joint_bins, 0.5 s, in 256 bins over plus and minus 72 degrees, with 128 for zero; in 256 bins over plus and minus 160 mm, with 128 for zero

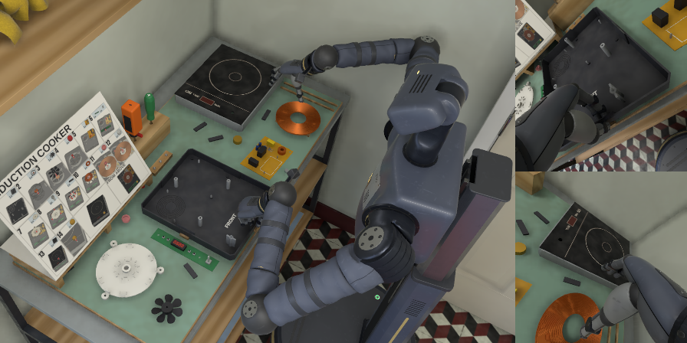R joints -21 81 16 124 49 -68 57, 449 -429 964, 0 0 -100, 94 -34 0, 96, tips 15 -12 123, 21 106 124, 4 106 125, -13 107 122, -28 104 102. L joints 45 27 -73 123 26 -96 69, 397 29 860, -17 3 -99, -97 19 17, 1, tips 15 -39 124, 22 -55 125, 8 -55 125, -9 -40 59, -21 -40 54. Torso joints 713. Base. Camera 223 911 2253, 13 -60 -79, -95 -31 8

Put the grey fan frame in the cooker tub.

128 128 128 128 128 128 128 255 128 128 128 128 128 128 128 128 128 128 128 128 128 128 128 130 127 130 130 131 124 128 0 128 128 128 128 128 128 128 128 128 128 127 127 128 127 127 128 128 128 128
